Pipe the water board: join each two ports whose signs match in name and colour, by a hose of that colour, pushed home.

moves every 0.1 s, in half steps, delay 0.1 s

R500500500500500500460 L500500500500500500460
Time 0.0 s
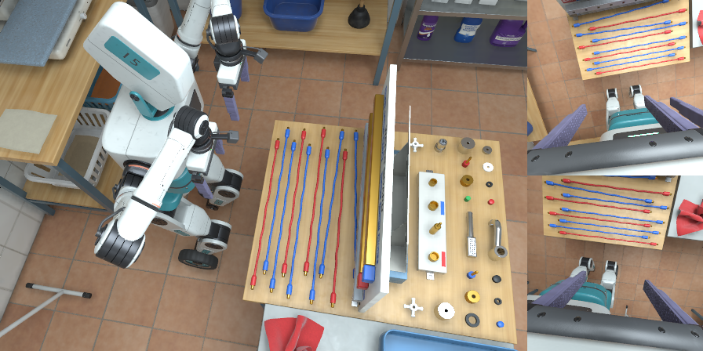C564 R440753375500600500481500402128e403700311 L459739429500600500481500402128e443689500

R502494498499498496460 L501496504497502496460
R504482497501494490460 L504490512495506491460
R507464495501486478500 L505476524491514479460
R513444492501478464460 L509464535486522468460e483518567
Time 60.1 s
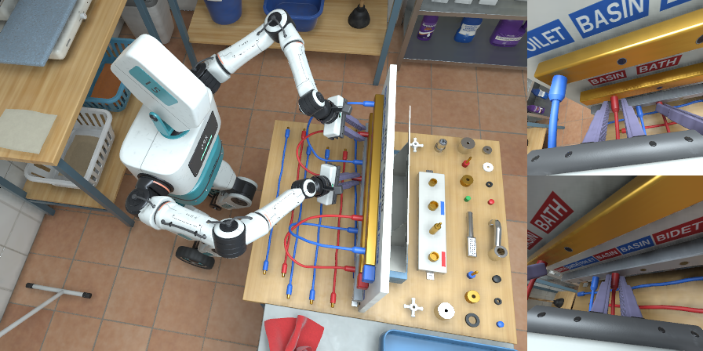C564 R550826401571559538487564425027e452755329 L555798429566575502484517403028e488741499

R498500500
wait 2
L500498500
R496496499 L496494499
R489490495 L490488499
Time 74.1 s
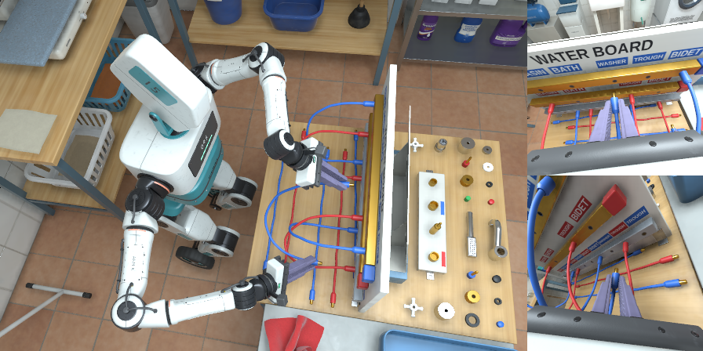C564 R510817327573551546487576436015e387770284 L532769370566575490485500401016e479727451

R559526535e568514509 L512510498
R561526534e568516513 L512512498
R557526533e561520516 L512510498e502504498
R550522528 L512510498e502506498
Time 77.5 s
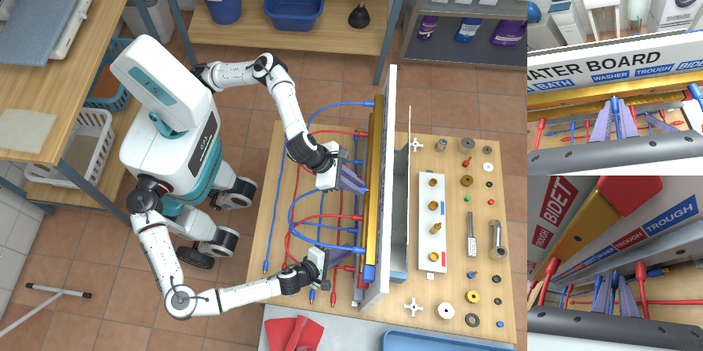C564 R538825338573549547489577436015e417779291 L544772368563577487483497402015e481733448

R512498496498502498500 L539496507471496498500
R517496494490504499500 L535496507487496496500
R523496491478504499500 L537496507507496491500
R529496488472504500500 L539498507521496487500
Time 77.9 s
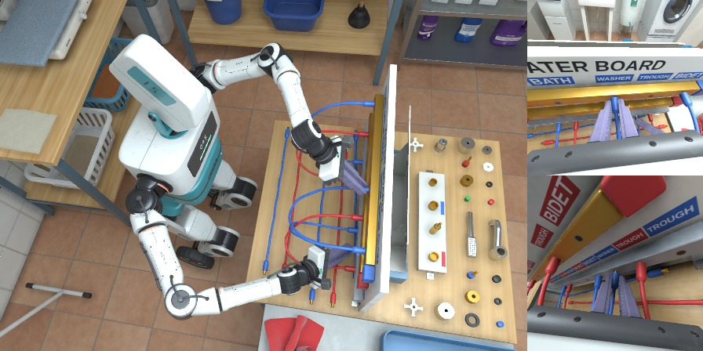C564 R538825338573552545488574434015e418777292 L545772368561575474483480403015e485734457

R534494485471506498500 L539496507524496487500
R538494485487506494500 L541496507511496489500
R538492483507506489500 L541496507493498491500
R540492483522508487500 L539496507487498494500
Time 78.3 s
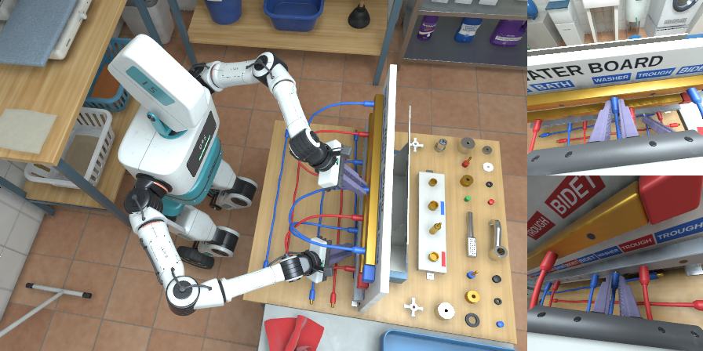C564 R539825338571561536486562422015e422768294 L545772368563576485483494402015e482734448

R542492482526510486500
R540492483511510489500 L541496507503498490500
R538492483493510493500 L539498505515498488500
R536492483487508494500 L529498504515498490500
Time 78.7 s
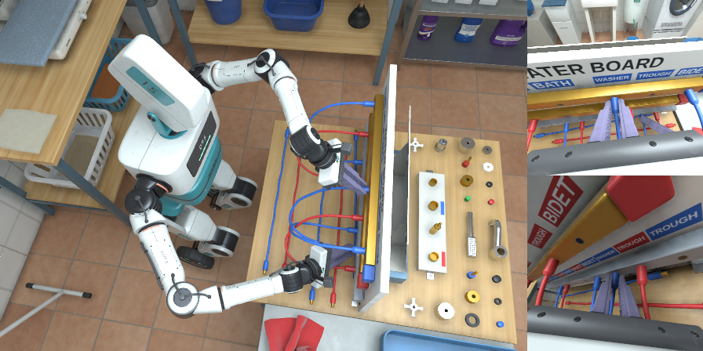C564 R540825338572553544488573432015e420777293 L545772368562576482483491402015e483734450

R536492483491506493500 L519498504511498494500
R536494485505508491500 L508498503506498497500
R534494485515508488500 L498498500502498500500
R525494489517508490500 L496500501
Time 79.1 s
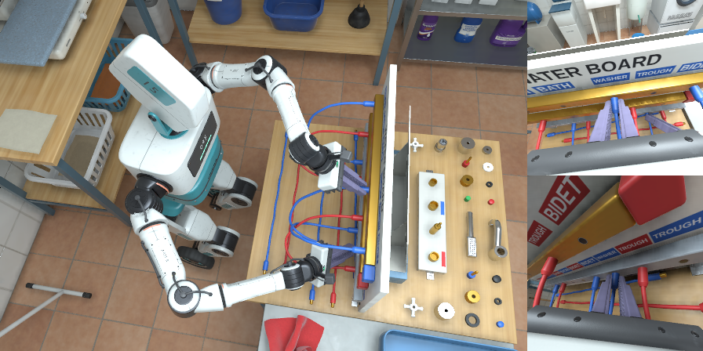C564 R540825338571555543488570430015e420775293 L545772368563577489483500401015e481734445

R515496492511506494500
R506498497506504497500
R496500503502502498500
R494500503
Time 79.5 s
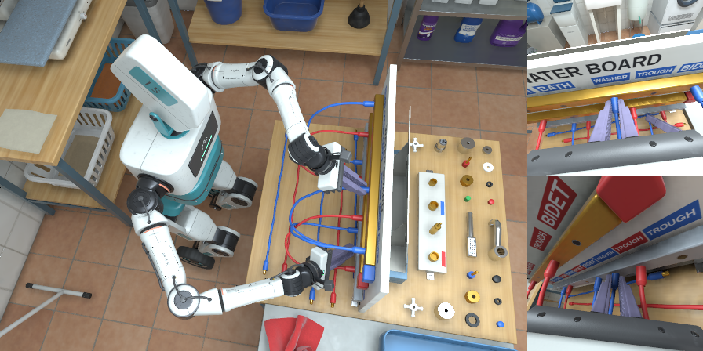C564 R540825338573550547489576436016e418780292 L545772368564576489484500401015e481733446

hold
hold
R494500503500498502512 L498500500500500502513
hold
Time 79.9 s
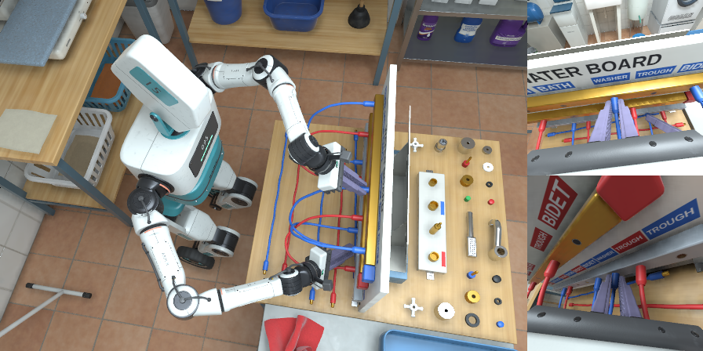C564 R540825338573549547489576436016e418780292 L545772368564576489484500401015e481733446

L496500501
hold
hold
hold
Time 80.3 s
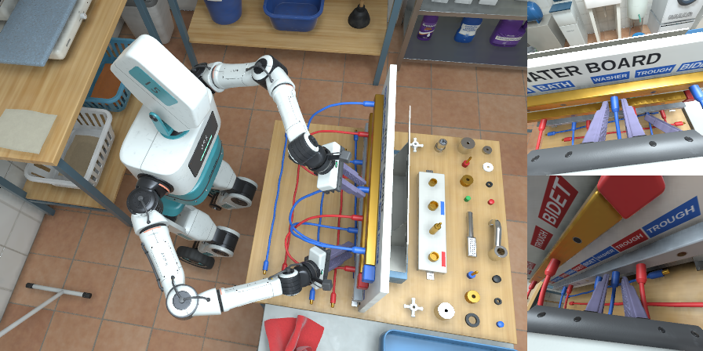C564 R539825338573550547489576436028e417780292 L544771368563577489484500401028e481733445

hold
hold
R498498500 L498496500
R494496497 L494492501
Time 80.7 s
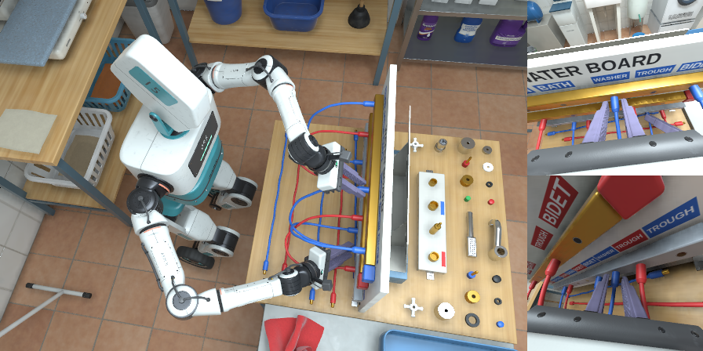C564 R539825338573550547489576436028e417779292 L544771368563577489484500401028e481733445

R482486488 L486484502
R465472478 L476472505
R452460470 L471464506
R443450467e439474478 L468464504
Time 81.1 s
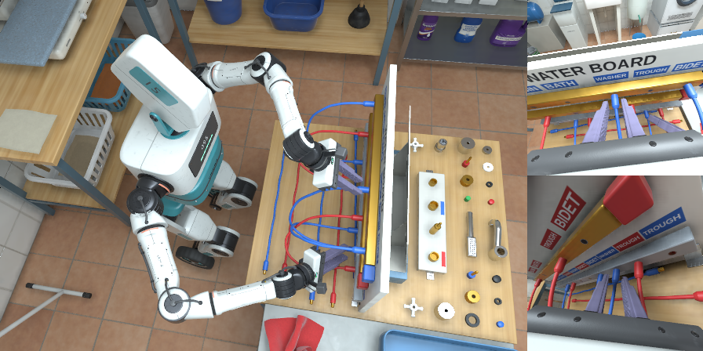C564 R533821335573550547489576436028e413778289 L541767368563577489484500401028e479731446

R441446467502502502500e437472480 L467472510500498502500
R444452469503504506500e440476486 L466480519497494504500
R449470476504508514500 L456496536493484511500
R454490484507516525500 L443514560488472518500
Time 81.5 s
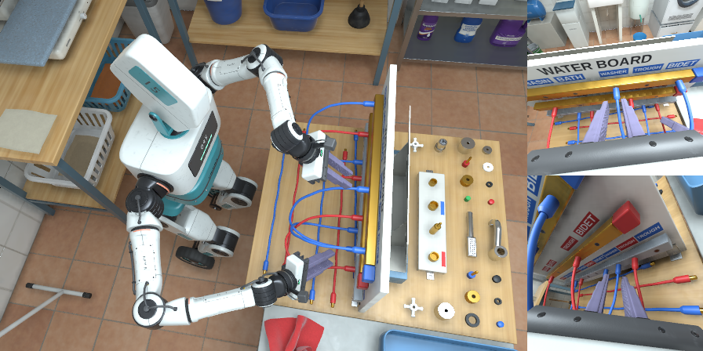C564 R521810327573551546485577438028e399772285 L533761372562578490487497401028e477726449

R458506489508522531500 L435530575485466522500
R461514493508522531500 L432542584483466524500
R463518495508522531500 L431550586483466524500
R465520495508522531500 L433556587485466524500e513506585
